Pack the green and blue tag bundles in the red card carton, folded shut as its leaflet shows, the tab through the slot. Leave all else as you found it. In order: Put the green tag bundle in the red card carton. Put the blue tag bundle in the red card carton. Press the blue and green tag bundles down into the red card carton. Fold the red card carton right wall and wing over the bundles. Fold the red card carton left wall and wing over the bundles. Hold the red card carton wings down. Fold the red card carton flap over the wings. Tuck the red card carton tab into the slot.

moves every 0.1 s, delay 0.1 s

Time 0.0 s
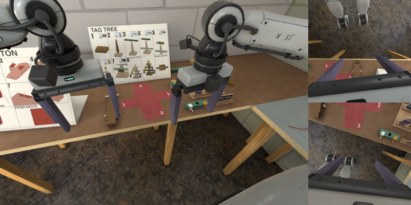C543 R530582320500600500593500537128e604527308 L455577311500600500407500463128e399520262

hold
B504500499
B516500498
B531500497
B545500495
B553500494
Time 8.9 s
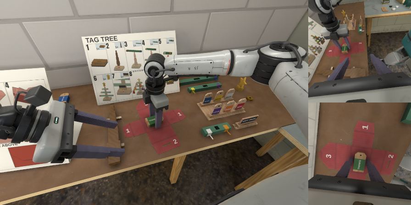C543 R500616342500600500538500407055e572538323 L473584301568568527538500407086e373540231

R510460504500498500500
R521455508500496500500
R534460514500493500500
R545469518500491499500
R550473520499490499500
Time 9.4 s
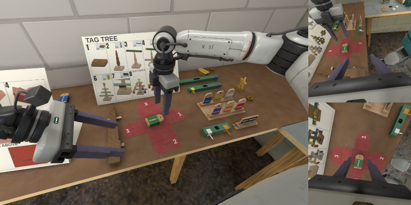C543 R507598345499600501541501409063e581530321 L473584301568568527538500407086e373540231

R550473520499490500500e529491486
R550473520500490500500
R550473520501490499500
R550473520500490499500
R549473520500490499500
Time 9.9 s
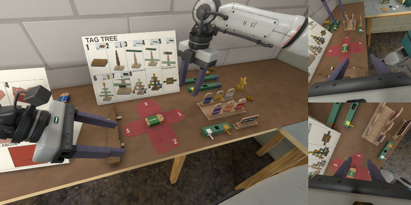C543 R537581356499600500559501420063e597526313 L473584301568568527538500407086e373540231

R547474520500490499500
R543477518500491499500
R531484513500494499500
R518490508501497499500
R508495504501498499500
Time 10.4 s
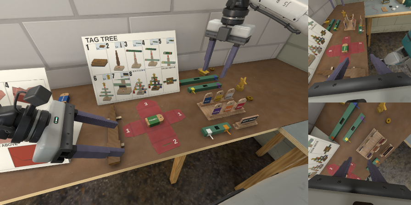C543 R560568366499600500572500430063e602524309 L473584301568568527538500407086e373540231

hold
hold
hold
hold
hold
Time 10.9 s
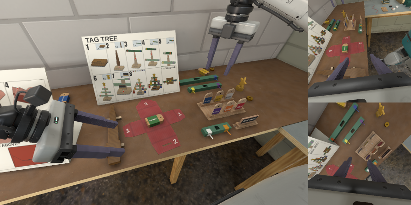C543 R562567367500600500573500432063e603524308 L473584301568568527538500407086e373540231

B500500505
B501500514
B503500523
R499500500 B505500532
L499500500 B507500541
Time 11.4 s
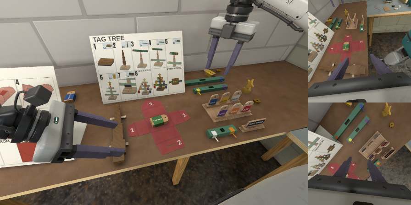C543 R562567367500600500573500432063e604524307 L473584301568568527538500407086e373540233

R498500500 B508500550
B508501557
B509501563
R500500500 B510501569
B511500574
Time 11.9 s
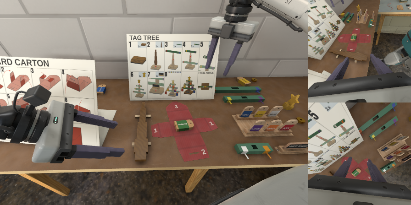C543 R562567367500600500573500432063e605524306 L473584301568568528538500407086e374540234

B511501577
R499500500 B512501578
B512501579
L499500500 B512501580
B511501579
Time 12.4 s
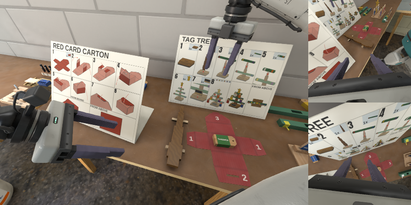C543 R561567367500600500573500432063e605524305 L473584301568568528538500407086e374540234

R500499500 B511501576
B511500572
L501500500 B510500567
B509501562
R501500499 B508501555
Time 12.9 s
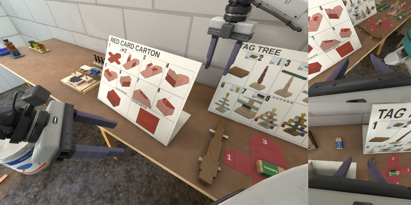C543 R561567367500600500573500432063e604524306 L473584301568568527538500407086e374540233

B507500547
B506500539
R501500500 L501500500 B504500531
B503500521
R501499499 L501500500 B502500511
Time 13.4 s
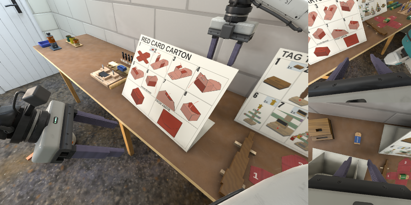C543 R562567367500600500573500432063e603524308 L473584301568568527538500407086e373540232

R502500500
hold
hold
hold
hold
R505509507
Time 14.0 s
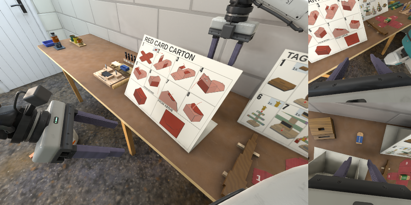C543 R562567367500600500573500432063e603524308 L473584301568568527538500407086e373540231

R511519515
R517530524500501500500
R521538530
R523542533500501500500
R522544532
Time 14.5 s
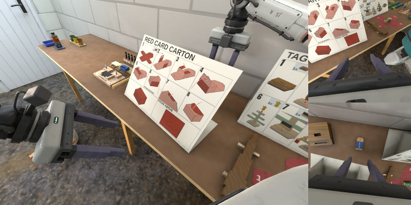C543 R567576375500600500572500431063e601528311 L473584301568568527538500407086e373540231

R516548524
R510550514
R505541507
R501528502
R500514500
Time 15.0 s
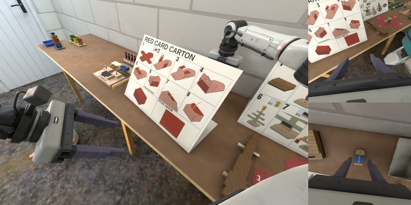C543 R576603387500600499572500430063e595536315 L473584301568568527538500407086e373540231

hold
hold
hold
R499507500
R499514499
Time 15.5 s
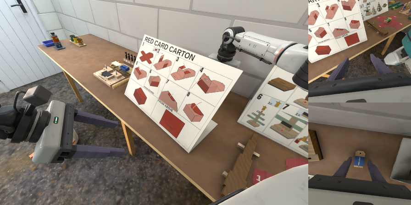C543 R577607387500600500572500430063e596538314 L473584301568568527538500407086e373540231

R500515499
R500513500
R500512500
R500510500
R500506500
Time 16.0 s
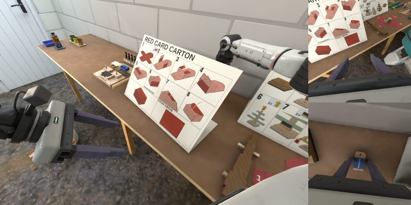C543 R576614387500600500572500430063e596541314 L473584301568568527538500407086e373540231

hold
hold
R500500500500500500469
hold
hold
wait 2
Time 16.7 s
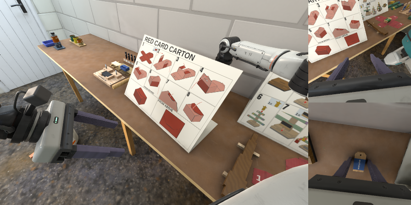C543 R576616387500600500572500430053e596541314 L473584301568568527538500407086e373540231

hold
hold
hold
R500488500
R500475500
R499460498
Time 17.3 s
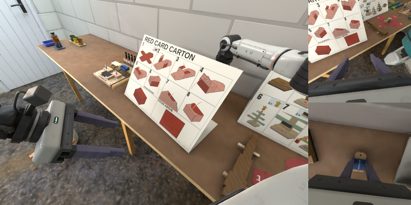C543 R576612387500600500572500430040e596541314 L473584301568568527538500407086e373540231

R497451495
R492448489500503500500e506479496
R486450481499505500500e508479493
R482453475499506500500
R481456472500507500500
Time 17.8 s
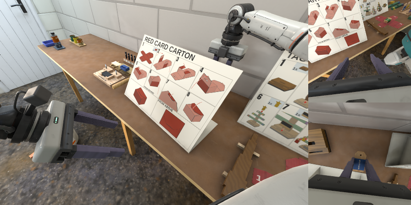C543 R572586381500600501568500427040e599531312 L473584301568568527538500407086e373540231

R480458472500506500500
R481461474499506500500
R486471480499505500500
R491482487
R496492494499501501500
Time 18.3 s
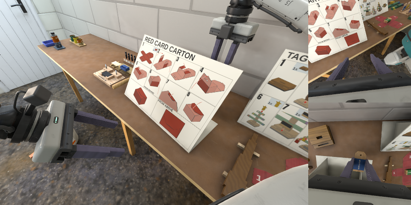C543 R563567368501600501561500420040e602524309 L473584301568568527538500407086e373540231

hold
hold
hold
hold
B500500498
B499500491
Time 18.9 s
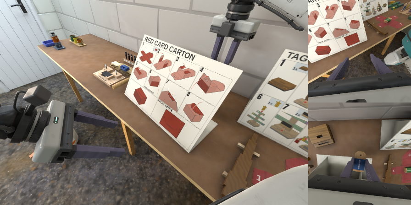C543 R562565367500600500560500420040e602524309 L473584301568568527538500407086e373540231

B497500482
B495500473
L501500500 B494500464
R501499500 B494500455
B493501448
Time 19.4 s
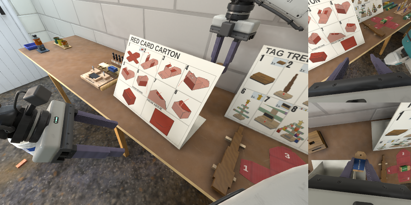C543 R562565367500600500560500420040e602524309 L473584301568568527538500407086e373540231

R501500500 B491501441
B490500435
R501500499 B489500430
L501500500 B489501426
B488501422
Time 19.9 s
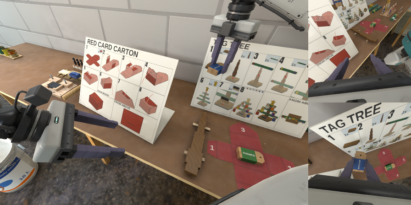C543 R563566367500600500560500420040e599524312 L474584301568568527538500407086e372540228

B488501420
B488501420
B488501420
R500499500500500499500 B488501421
B489501424
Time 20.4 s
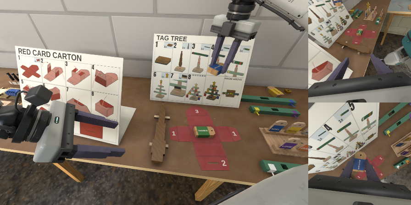C543 R563565367500600500560500420040e599524312 L474584301568568527538500407086e373540228

B489501428
R499500500 B490501432
B491500437
B492500444
B492500451
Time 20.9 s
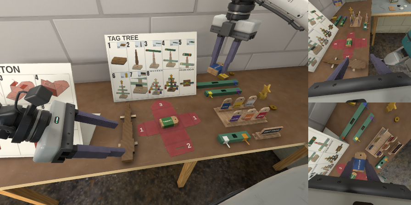C543 R563565367500600501560500420040e600524311 L474584301568568527538500407086e373540229

R499500500 B494500459
B495500468
B497500477
R499500500 L499500500 B498500486
R498499500
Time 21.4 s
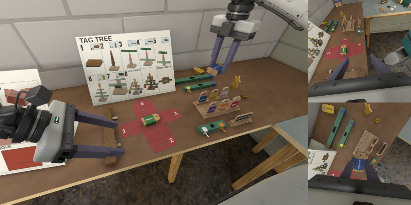C543 R562565367500600500560500420040e602524309 L474584301568568527538500407086e373540231

L499500500
hold
hold
R499501499
R490504496500501500500
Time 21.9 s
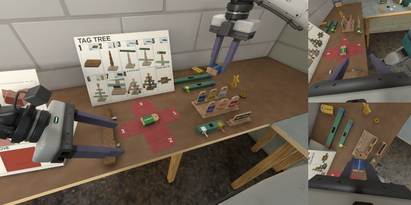C543 R562565367501600500560500420040e602524309 L473584301568568527538500407086e373540231

R478509492500502500500
R464514487500503500500
R454519483500504500500
R449521482500505501500
R448521481499505501500
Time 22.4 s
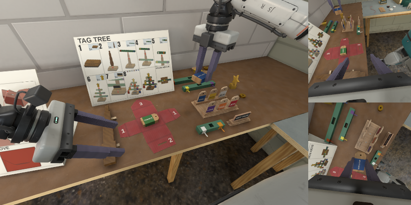C543 R547571361501600501556500417040e599525311 L473584301568568527538500407086e373540231

R448521481499504501500
R448521481500504501500e474500513
R448521481500505501500
R448520481500505501500
R448521481500505501500
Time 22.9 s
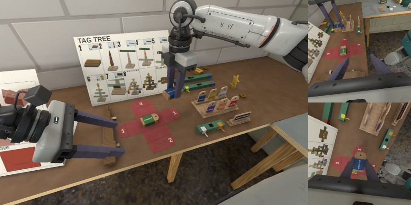C543 R516584350501600500547500412040e585527319 L473584301568568527538500407086e373540231

R450523482500505501500
R460532485
R472540490500502500500
R486536495
R496526499
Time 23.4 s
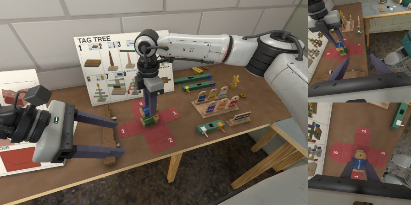C543 R494601342501600500542499409040e568533324 L473584301568568527538500407086e373540231

R500514500
hold
R501500500
hold
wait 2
R502505500500501500500
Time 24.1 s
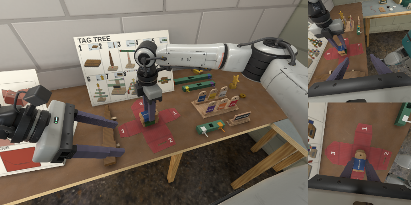C543 R494607342500600500542500409040e567536324 L473584301568568527538500407086e373540231

R503511500
R502511500
R500507501500500500515
R500504500
hold
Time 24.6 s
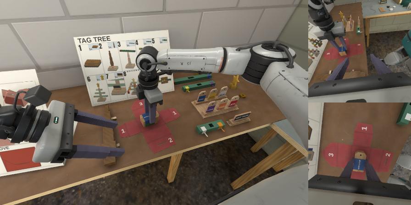C543 R495611342500600500541500409040e567538324 L473584301568568527538500407086e373540231

R501501500500500500500
hold
R500500500
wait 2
R500485500 L503502501
R499472502500498500519e499485500 L507503503
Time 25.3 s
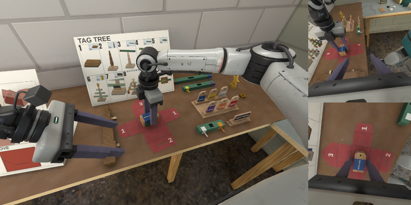C543 R495611342500600500541500409055e568538324 L473584301568568527538500407086e373540231

R496474509500488500500e495485500 L510505504
R493485515500476500540 L513508505
R491496520500469500540 L517510507500499500500
R490502521500466500540 L521509508
R490506522500465500538 L522511508
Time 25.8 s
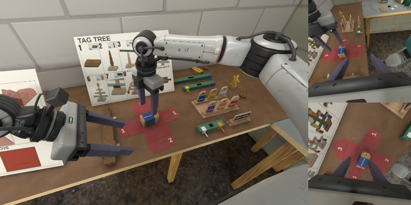C543 R492601348500600500567500425080e564533324 L480587304567568528538500408086e376541238

R490506523500465500522 L523512509500499500500
R490505523501465501500 L523512509
R490505522501464501500 L523511509
R490506522501464500500 L522512509500499500500
R490506522501465500500 L522512508e516501519
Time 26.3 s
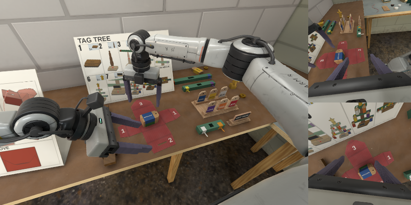C543 R487604360500600499598500483121e553536325 L492594309567569528539500408086e384543249

R491506521501465500500 L522511508e515503517
R492509519501467500500 L520510508501499500500e515506515
R494519513500479500500 L516508507e513505512
R496527507500492500500 L512506505
R499524503501498500500 L509505503
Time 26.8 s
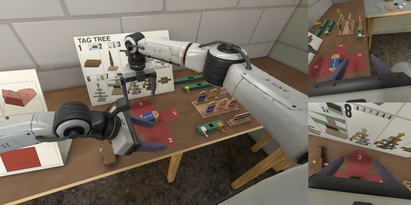C543 R483610370500600499592500539121e540539323 L504600313567568530540500408086e392546259

R500516501 L506503502
R500507501 L503501502
R499503500
hold
hold
R499502501
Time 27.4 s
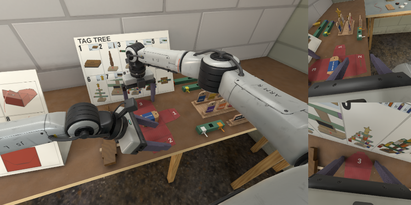C543 R482617371500600500591500541121e539543323 L506601314567568530540500409086e395547261

R499501501500500500497
hold
hold
R499501501500500500496
R499501500500500500497
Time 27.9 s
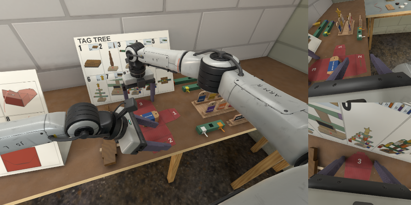C543 R482617371500600500591500541118e539543323 L506601314567568530540500409086e395547261

hold
R500501500500500500497
hold
R500501500500501500497
hold
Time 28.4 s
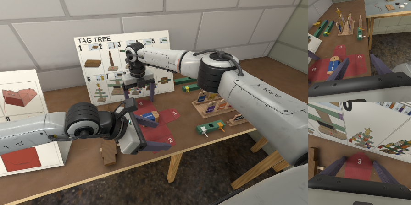C543 R482617371500600500591500542112e539543323 L506601314567568530540500409086e395547261

R500501500500500500497
hold
R501500499
R506499491
R512498482
R515498475
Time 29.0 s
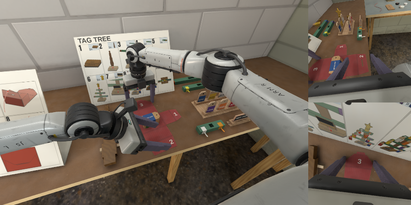C543 R484617369500600500591500541109e542543323 L506601314567568530540500409086e395547260

R514499471 L500501500
R512500473 L500506500500499500500
R510499478500500500500 L500512500
R506497488504500502500 L500514500
R503493496508500504500 L500512500
